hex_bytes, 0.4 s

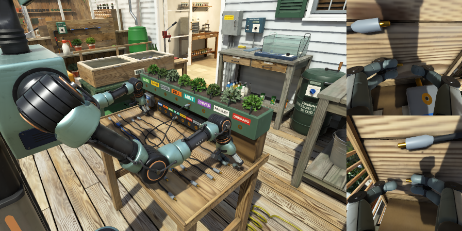R 240 617 689, 31 95 6, -63 16 76, 24, tips 0 -21 129, 12 20 130, -12 19 130. L -213 617 1236, 12 95 29, -61 -16 77, 24, tips 0 21 129, 12 -20 130, -12 -19 130. Base. Camera 629, -1 47 89, 100 3 0

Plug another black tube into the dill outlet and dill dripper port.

8BF7DF6F781E803815CE38008008008008008008008008008C180C7037FA7FC7E4CE1800800800800800800800800800800800800
